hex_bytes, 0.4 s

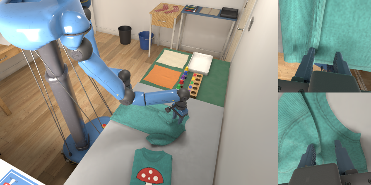R 251 923 736, 0 100 0, 55 0 -84, 40. L -87 926 913, 0 100 0, -40 0 -92, 40. Base. Camera 958, 0 68 73, 100 -1 0

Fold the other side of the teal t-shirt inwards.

7A87736BB7AF88486B91F8157D87277E08BF800926800800800
